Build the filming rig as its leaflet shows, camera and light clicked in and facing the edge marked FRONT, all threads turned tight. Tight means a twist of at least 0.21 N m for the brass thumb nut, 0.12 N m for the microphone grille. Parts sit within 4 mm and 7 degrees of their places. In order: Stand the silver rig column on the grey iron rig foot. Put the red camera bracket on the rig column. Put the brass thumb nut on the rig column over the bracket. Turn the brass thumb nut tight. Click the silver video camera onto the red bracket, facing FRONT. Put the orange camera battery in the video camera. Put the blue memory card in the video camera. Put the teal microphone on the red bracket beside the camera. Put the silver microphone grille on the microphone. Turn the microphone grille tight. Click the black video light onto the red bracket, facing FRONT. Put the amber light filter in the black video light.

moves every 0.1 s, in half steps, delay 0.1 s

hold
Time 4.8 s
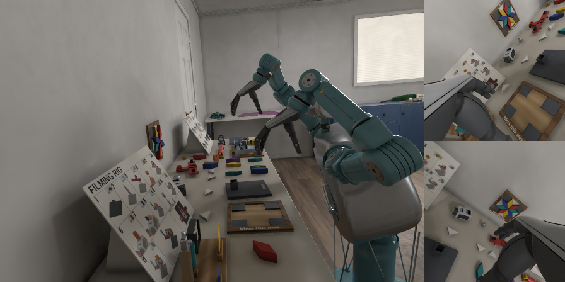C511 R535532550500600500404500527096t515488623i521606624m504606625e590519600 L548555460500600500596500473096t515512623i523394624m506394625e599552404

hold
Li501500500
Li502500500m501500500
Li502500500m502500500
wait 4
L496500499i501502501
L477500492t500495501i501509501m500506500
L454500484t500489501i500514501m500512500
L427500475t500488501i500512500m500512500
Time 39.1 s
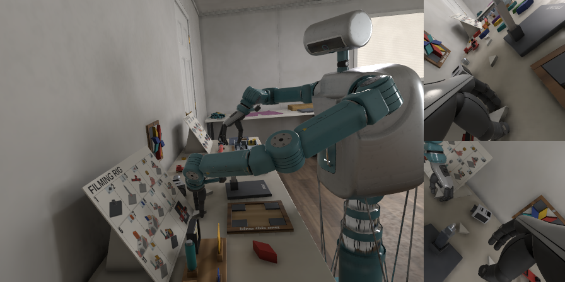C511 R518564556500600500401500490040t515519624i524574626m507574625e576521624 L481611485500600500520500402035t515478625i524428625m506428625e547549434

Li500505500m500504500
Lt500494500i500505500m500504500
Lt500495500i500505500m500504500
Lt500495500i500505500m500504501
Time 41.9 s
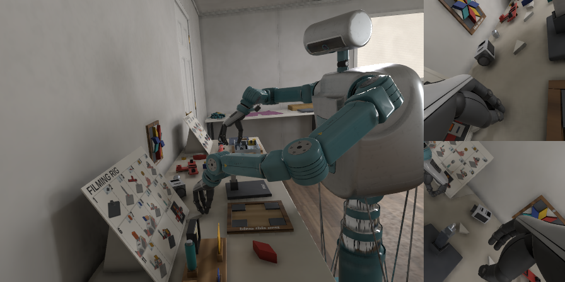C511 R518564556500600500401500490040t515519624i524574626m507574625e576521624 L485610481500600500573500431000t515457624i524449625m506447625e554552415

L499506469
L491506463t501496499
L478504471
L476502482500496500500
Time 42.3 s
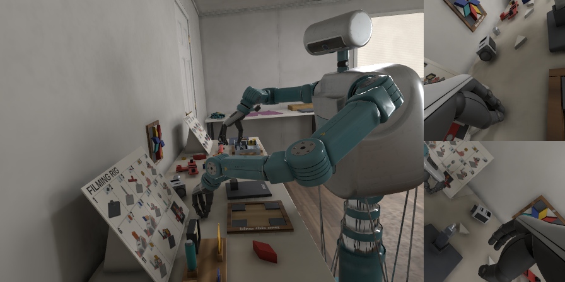C511 R518564556500600500401500489040t515519624i524574626m507574625e576521624 L484611475500600500573500431000t515457624i524449625m506448625e555552413

L483500495500492500500
L493502504500488500500
L500502508500484500500
L503502511500478500500
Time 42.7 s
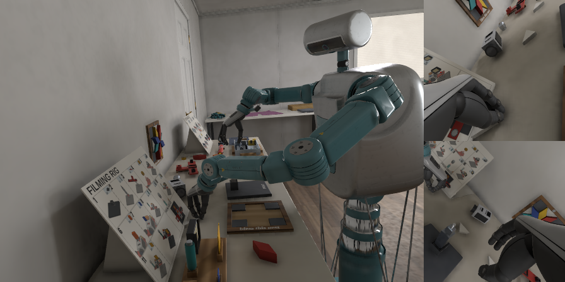C511 R518564556500600500401500490040t515519624i524574626m507574625e576521624 L481611475500600500577500436000t515457624i524449625m506448625e554551414

L503500511500472500500
L505500513500470500500
L506500514499470501500
L505500513499468501500
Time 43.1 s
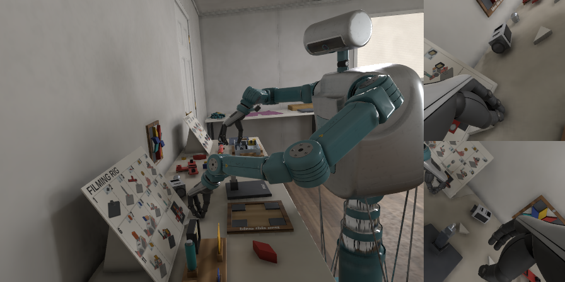C511 R518564556500600500401500490040t515519624i524574626m507574625e576521624 L482611477500600500588500453000t515457624i524449625m506448625e555553415

L502498513500468500500
L503498514500468500500
L502500513500468500500
L500502514500468500500e495506523
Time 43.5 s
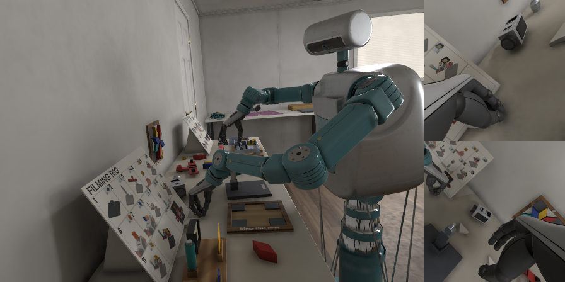C511 R518564556500600500401500490040t515519624i524574626m507574625e576521624 L483611480500600500597500475000t515457624i524449625m506448625e555556419

L500500514500470500500
L500500514500474500500
L499500510500478500500
L499500504500486500500
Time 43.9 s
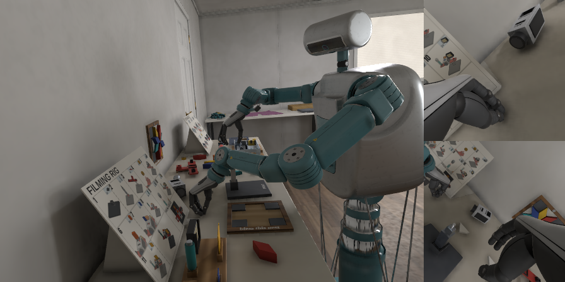C511 R518564556500600500401500490040t515519624i524574626m507574625e576521624 L483611483500600500600500496000t515457624i524449625m506448625e554557424

hold
hold
L503494500500508500500
L504488498499518501500
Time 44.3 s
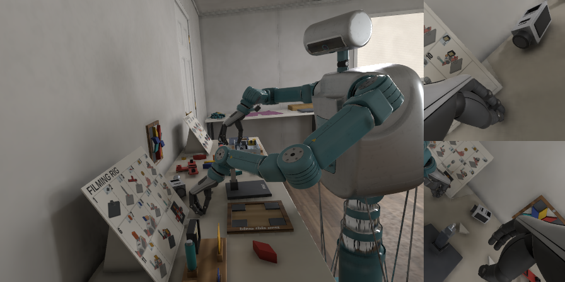C511 R518564556500600500401500490040t515519624i524574626m507574625e576521624 L483611483500600500600500500000t515457624i524449625m506448625e553558426

L506482494499526501500
L508478494500534500500
L504476493500538500500
L501480490500538500500
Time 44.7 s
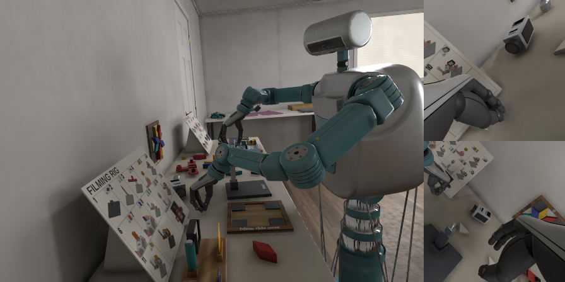C511 R518564556500600500401500490040t515519624i524574626m507574625e576521624 L484607482500600500598500479000t515457624i524449625m506448625e554556421

L493488485500538500500
L485496481501538499500
L482500478501538499500
L482500478500540500500
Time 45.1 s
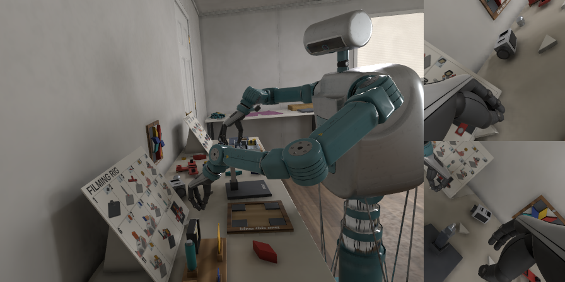C511 R518564556500600500401500490040t515519624i524574626m507574625e576521624 L482605479500600500588500452000t515457624i524449625m506448625e554552415

L482498478500540500500
L482498478500538500500
L481498479500538500500
L483500481500540500500
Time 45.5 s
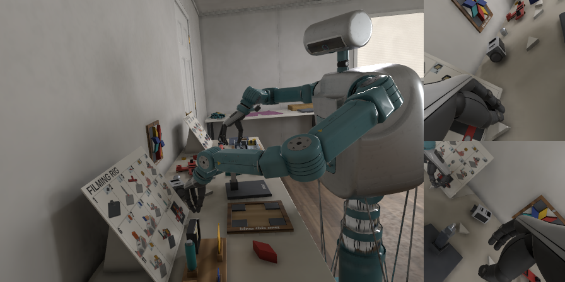C511 R518564556500600500401500490040t515519624i524574626m507574625e576521624 L479604475500600500573500432000t515457624i524449625m506448625e553549415

L482500478500540500500t500496499i500502499
L484502479499538501500
L485510483499532501500
L490520488499524499500t501496499
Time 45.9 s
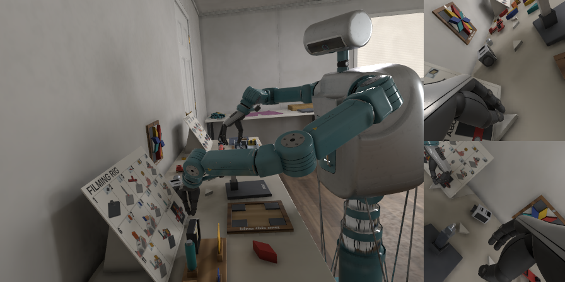C511 R518564556500600500401500490040t515519624i524574626m507574625e576521624 L475605470500600500549500413000t515457624i524449625m506448625e550548420

L496524493499514499500
L499522499
L500514500
Lt501494498i499503499m500502499
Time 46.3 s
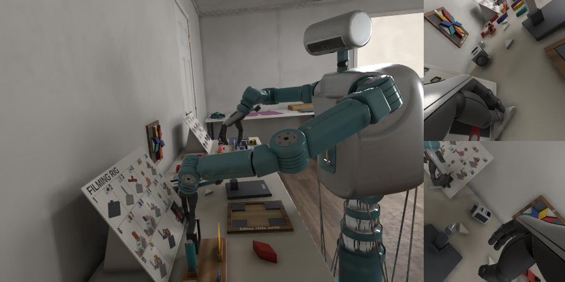C511 R518564556500600500401500489040t515519624i524574626m507574625e576521624 L474608469500600500541500409000t515457624i524449625m506448625e548547427

Lt501491497i498505499m500504498
Lt501489496i498506498
L501508499500498500500
L504508498499494501500
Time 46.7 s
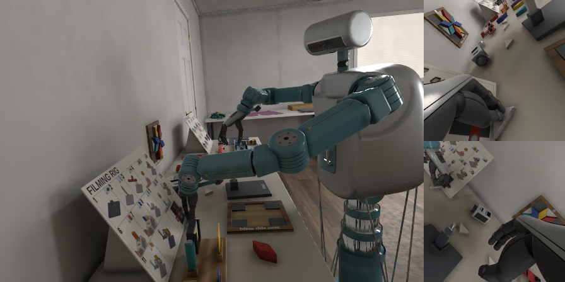C511 R518564556500600500401500490040t515519624i524574626m507574625e576521624 L474608469500600500541500409000t515456624i524450625m506448625e547547427

L508508500499490501500
L511506503500488500500
L514506505500488500500
L514506505499486499500e511502474
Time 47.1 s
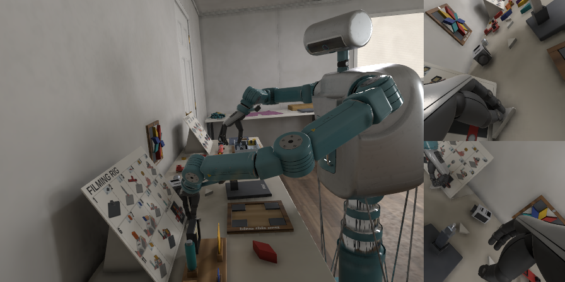C511 R518564556500600500401500490040t515519624i524574626m507574625e576521624 L475608469499600500547500412000t514456624i524450625m506448625e549549423

L514506508499482499500e512498473
L514506511500478500500
L516506512500476500500
L516506512500476500500
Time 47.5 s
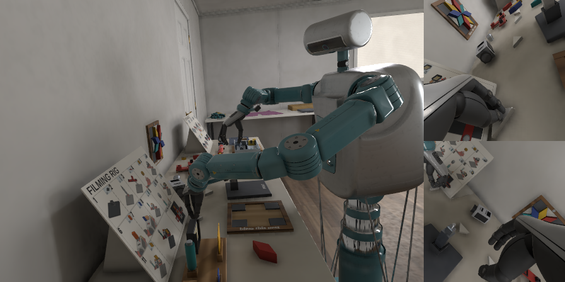C511 R518564556500600500401500490040t515519624i524574626m507574625e576521624 L477608471499600500557500418000t514456624i524450625m506448625e552549417

L516506512501474499500
L516506512501474499500
L514506514500476500500
L516506515500476500500
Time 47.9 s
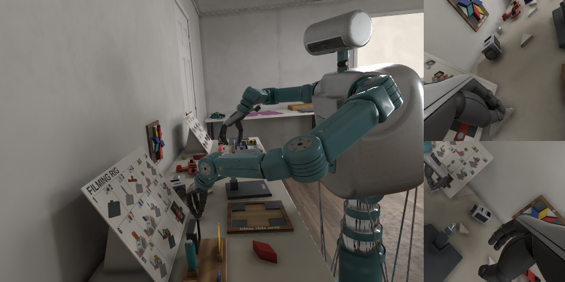C511 R518564556500600500401500490040t515519624i524574626m507574625e576521624 L480608474500600500573500431000t514456624i524450625m506448625e554550414

L516506515500474500500
L516506512500474500500
L516506512499476499500
L514506511499478499500
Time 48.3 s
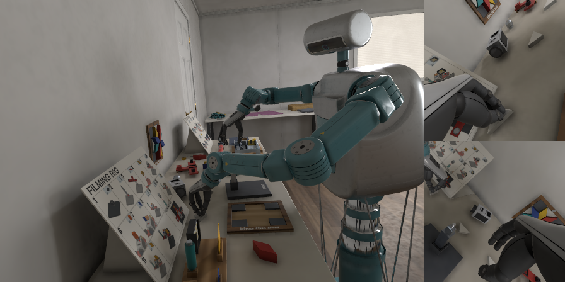C511 R518564556500600500401500490040t515519624i524574626m507574625e576521624 L483608477499600500584501445000t514456624i524451625m506448625e555551413

L512506511500480500500
L509506508500488500500
hold
Lt501494498i499503499m500502499
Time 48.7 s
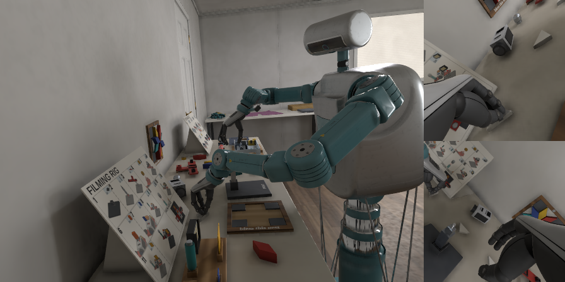C511 R518564556500600500401500490040t515519624i524574626m507574625e576521624 L485608478499600500589500455000t514456624i524451625m506448625e555553414

L503506500t501497499i500501499m500500499
L503506500500498500500t501498499i500501500
L506506500500492500500m500501500
L507506501500484500500m500501500
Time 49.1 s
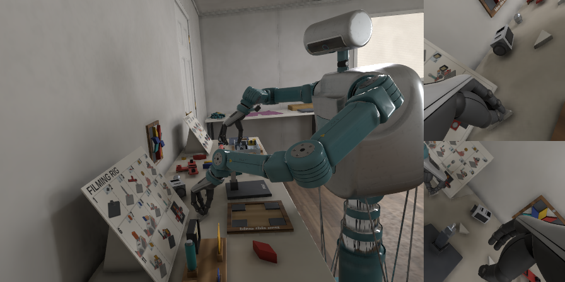C511 R518564556500600500401500490040t515519624i524574626m507574625e576521624 L485608478499600500590501456000t514457624i524450625m506447624e555553414

L507506501500478500500i500501500
L509506503500476500500
L510506501501474499500t500497499
L510506501500472497500e500506508
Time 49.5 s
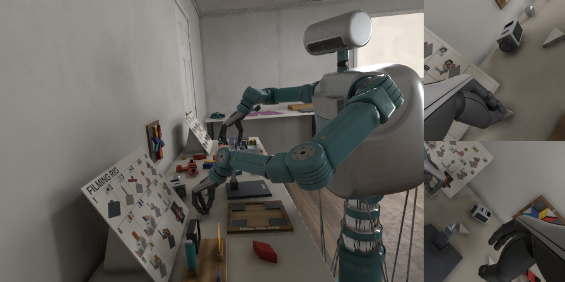C511 R518564556500600500401500490040t515519624i524574626m507574625e576521624 L486608479499600500596501471000t514457624i524450626m506447625e556555415

L508506500499472499500
L508506500499474501500
L507506501500476500500
L507504501500480500500
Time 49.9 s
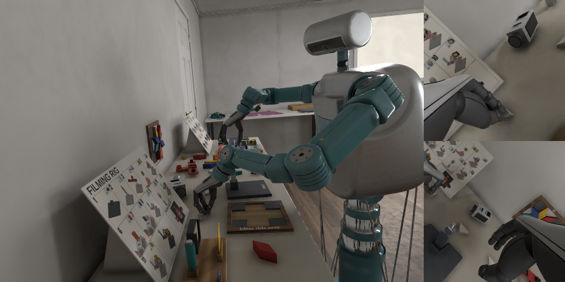C511 R518564556500600500401500490040t515519624i524574626m507574625e576521624 L487608479499600500599501490000t514457624i524451625m506447625e556556417

L506496500500488500500
L504486501
L500472500
L501466499
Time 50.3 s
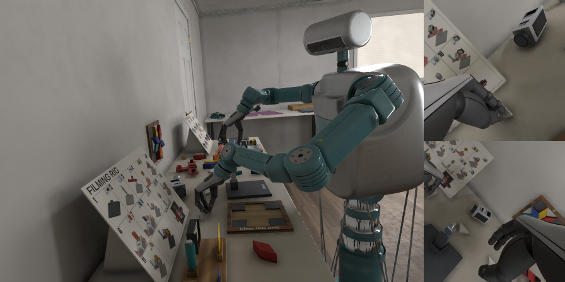C511 R518564556500600500401500490040t515519624i524574626m507574625e576521624 L488606479500600500600500497000t514457624i525450626m506447625e556557418

L507458484
L515452467
L525456441i499501499e520474439
L536464421e533472421
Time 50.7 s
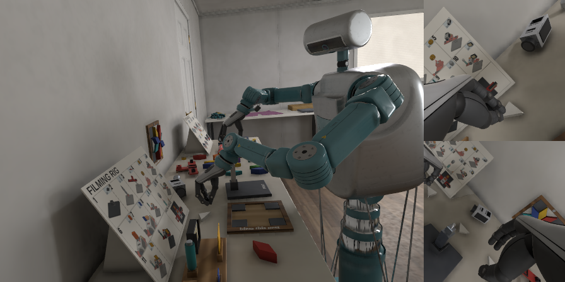C511 R518564556500600500401500489040t515519624i524574626m507574625e576521624 L490597474499600500600501497000t514457624i525450626m506447625e556554413

L540470409499502499500e545472415
L542476407e555470417
L542480407
L542478407t501497499
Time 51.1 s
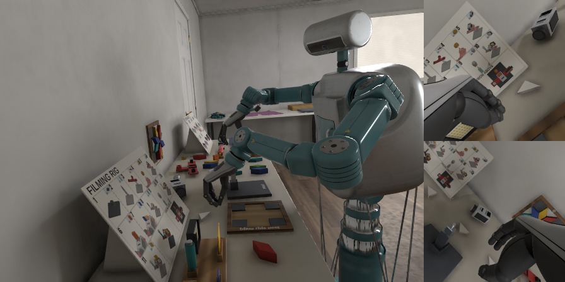C511 R518564556500600500401500489040t515519624i524574626m507574625e576521625 L498592457499600499600501496000t514457624i524450625m506447625e565548396

L542480407501502499500
L540480409
L540480409
L542480407
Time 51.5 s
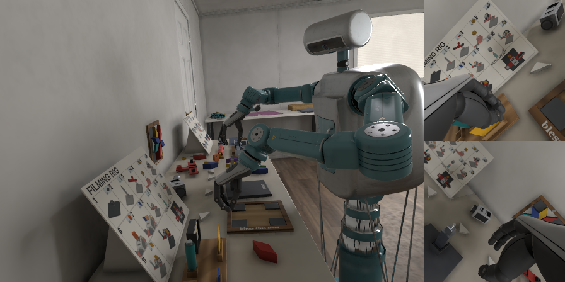C511 R518564556500600500401500489040t515519624i524574626m507574625e576521625 L508587435499600500600501495000t515456624i524449625m506447625e581539381

L540478406
L542480407499502499500
L542478407
L540478409500502500500
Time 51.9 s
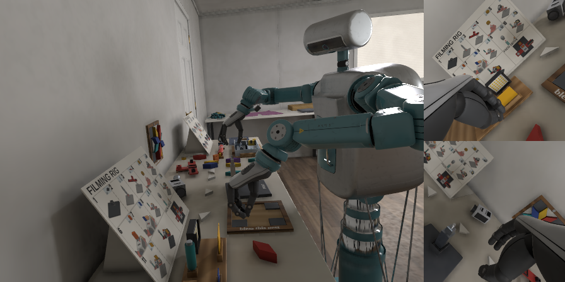C511 R518564556500600500401500489040t515519624i524574626m507574625e576521625 L517582414500600499600500494000t515456624i524449625m506447625e598525371

L540480409
L539482413e566444500
L532484429e552460503
L521488449e535472503
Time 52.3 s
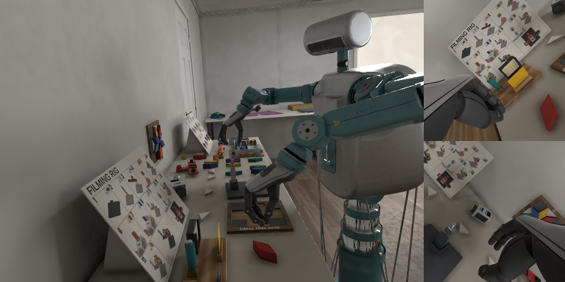C511 R518564556500600500401500490040t515519624i524574626m507574625e576521625 L524578397499600500600501494000t515456624i524449625m506447625e613510370

L511494471e514482502
hold
hold
L500500500
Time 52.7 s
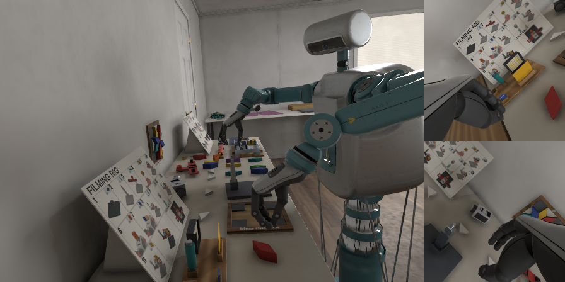C511 R518564556500600500401500490040t515519624i524574626m507574625e576521624 L527577390499600500600500494000t515456624i524449625m506447625e618506370

hold
B499495504
B498487511
B498478518
B497469525
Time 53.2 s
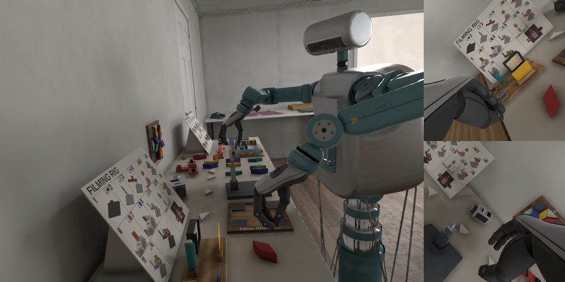C511 R518564556500600500401500488040t515519624i524574626m507574625e575521626 L529577391500600500600500495000t515456624i524449625m506447625e620506372

B496460532
B495453538
B495447543
B495442547
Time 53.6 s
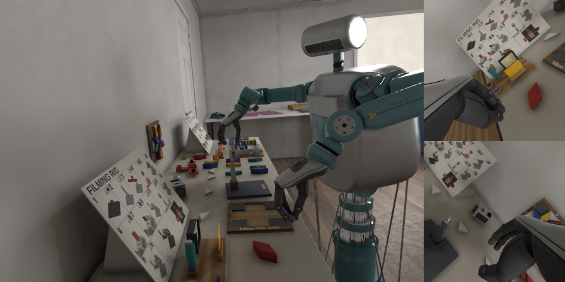C511 R516564562500600500402500479040t515519624i524574626m507574625e566521636 L543577398500600500600500505000t515456624i524449625m506447625e635506388

B495438551
B494435553
B494433555
B495433555
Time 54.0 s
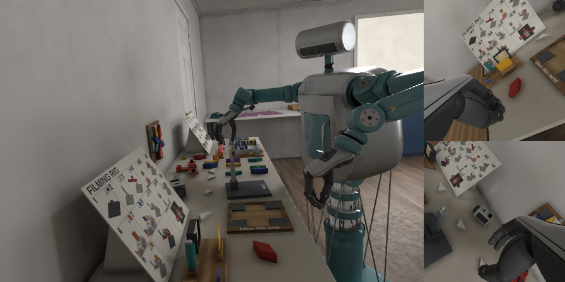C511 R512564570500600500407500464040t515519624i524574626m507574625e550521651 L564577412500600500598500520000t515456624i524449625m506447625e657506416

B495433554
B495435553
B495439551
B495443547
